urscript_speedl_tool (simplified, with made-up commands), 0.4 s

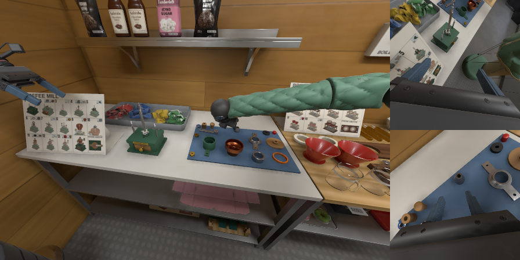R 198 405 617, 42 75 52, 78 0 -63, 50. L -524 175 451, 69 72 4, 21 -15 -96, 110. Camera 487, 0 58 82, 100 0 0

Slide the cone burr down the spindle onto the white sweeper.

right: speedl(in_tool([0.071, 0.041, 0.095, -0.08, 0.00, 0.10]), a=5)
right: rq_move(140)
left: speedl(in_tool([0.000, 0.000, 0.000, 0.00, 0.00, 0.00]), a=5)
left: rq_move(0)
